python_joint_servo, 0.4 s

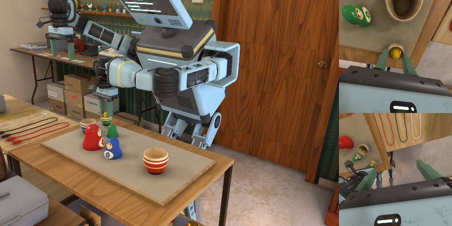R joints 154 48 -100 93 -66 105 -134, 496 -291 307, 0 0 -100, 0 -100 0, 110. L joints 114 -3 -86 88 85 -94 90, 429 -102 71, 0 0 -100, 0 -100 0, 38. Torso joints 376. Base. Camera 1261 864 551, -75 -56 -35, -61 80 3
right.servo_j([2.694, 0.845, -1.742, 1.621, -1.149, 1.838, -2.344])
right.gripper.move(0.110)
left.servo_j([1.992, -0.053, -1.499, 1.527, 1.475, -1.645, 1.569])
left.gripper.move(0.038)
torso.move(0.376)
base.move(0.000, 0.000, 0.000)

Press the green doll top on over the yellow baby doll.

right.servo_j([2.694, 0.844, -1.743, 1.620, -1.149, 1.838, -2.343])
left.servo_j([2.027, -0.032, -1.456, 1.537, 1.510, -1.686, 1.559])
